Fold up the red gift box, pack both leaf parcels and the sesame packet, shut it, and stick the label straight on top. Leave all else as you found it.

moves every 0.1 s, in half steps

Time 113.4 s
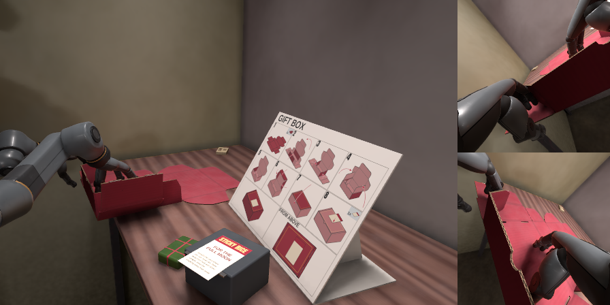C517 R418600470500600498540502592096t517487622i529607623m506613623r482607621e401564360 L381598499528592528435539435042t517483624i526424625m506424625r485424621e271581436

Rm500487503
Rm500486504
Rm500485504
Rm500485504
Rm500484504
Rm500483504
Rm500482504
Rm500481504
Rm500480505
Rm500479505
Rm500478504
Rm500478504
Rm500477504
Rm500477504 Li500499500
Rm500476503 Li500500501
Li500500501
Rm500475503 Li500501500
Rm500475503 Li500500499
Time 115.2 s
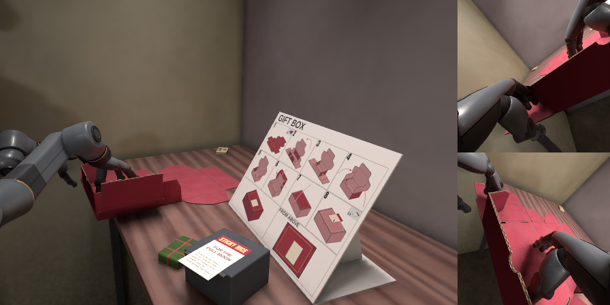C517 R419600471500600498539501592096t517487622i529606623m506610624r482607621e401563360 L382598499528592528435539435042t517483624i526424625m506424625r485424621e272581436

Rm500474503 Li500500499
hold
Rm500473503
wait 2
Rm500472502
Li500499500
Rm500471502
R496534486
hold
Rm500472502
Rm500474502 Li500498500
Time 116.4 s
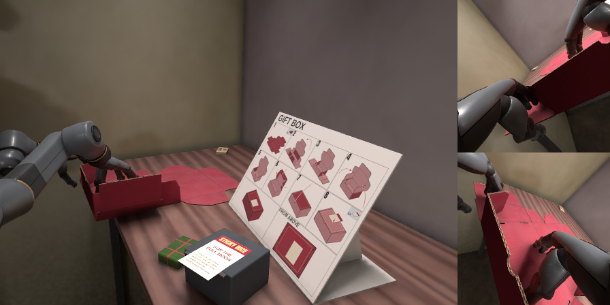C517 R418600471500600498539502592096t517487622i529606623m506605624r482607621e401563360 L382598499528592528435539435042t517483624i526425624m506424625r485424621e271581436

hold
Rm500477503
hold
Rm500478503 Li500499501
hold
R499536490m500479502 L510496503494500506500
R501536494 L523486504487502516500
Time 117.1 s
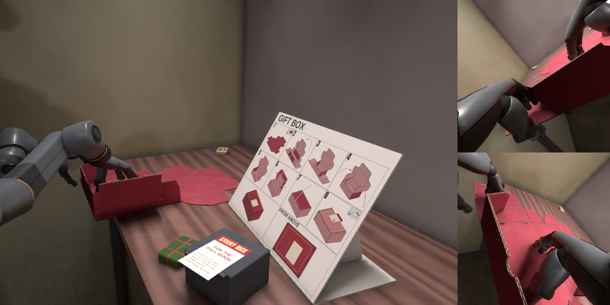C517 R418600471500600498539502592096t517487622i529606623m506604625r482607621e401563360 L382598499527593526434537435043t517483624i526423625m506424625r485424621e273581438

R500536496m500480502 L530480500481504522500i500500499
Rm500482502 L528478495478502522500
Rm500485503 L521478491479502521500
Rm500486503 L518476487479500521500i500501500
Rm500488503 L518482480482508520500i500500501
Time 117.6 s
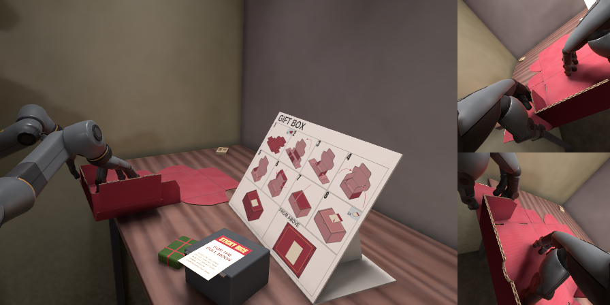C517 R419599472500600498539502592096t517487622i529606623m506602625r482607621e401563361 L388591496507600506428509432042t517483624i526424624m506424625r485424621e288582449

R499536490m500488503 L520494477489522517500
Rm500489502 L516502479492532510500
Rm500490502 L513506484494534506500i500501500
Rm500491502 L512504491498536503500i500501499
Rm500492502 L511504492499536502500
